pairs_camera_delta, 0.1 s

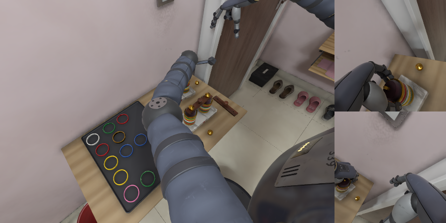R 236 -336 619, 3 57 82, -65 -61 45, 96, tips 15 -12 123, 24 105 124, 6 106 125, -10 40 66, -22 39 60. L 89 -166 784, 3 57 82, 10 81 -57, 53, tips 15 -11 124, 24 -79 125, 6 -79 125, -10 -41 60, -22 -41 54. Base. Camera 645, -3 -57 -82

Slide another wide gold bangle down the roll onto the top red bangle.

R: position x=+0 y=+0 z=+0 rotation rx=+0.1 ry=-0.1 rz=+0.0 thumb thumb_x=+0 thumb_y=+0 thumb_z=+0 index index_x=+0 index_y=+0 index_z=+0 middle middle_x=-1 middle_y=+0 middle_z=+0 ring ring_x=+0 ring_y=+0 ring_z=+0 little little_x=+1 little_y=+0 little_z=+0 | L: position x=+0 y=+0 z=+0 grip=-15 thumb thumb_x=+0 thumb_y=-2 thumb_z=+0 index index_x=+0 index_y=+1 index_z=+0 middle middle_x=+0 middle_y=+1 middle_z=+0 ring ring_x=+0 ring_y=+0 ring_z=+0 little little_x=+1 little_y=+1 little_z=+1 | base forward=+0 left=+0 turn_left=+0.0
